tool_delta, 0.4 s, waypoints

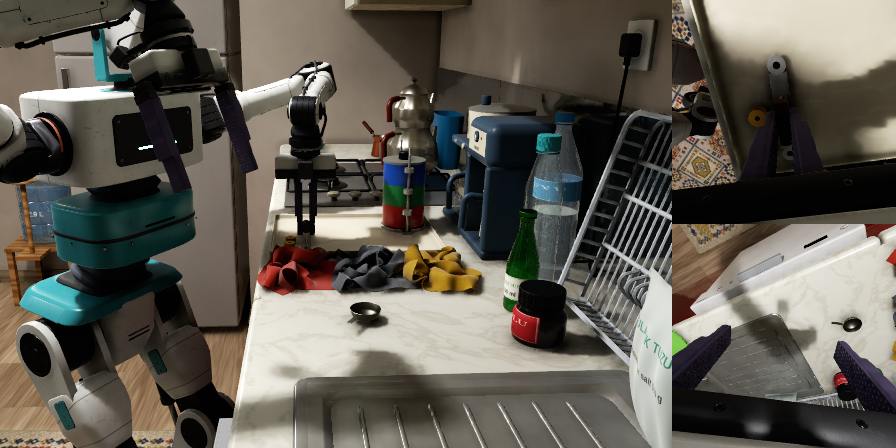R -162 176 820, 32 93 -19, 50 0 87, 128. L -64 405 1302, 0 100 0, 100 0 5, 15. Base. Camera 446, 0 29 96, 100 0 0

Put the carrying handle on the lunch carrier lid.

R500500500 L555570372500500499485 B500500500
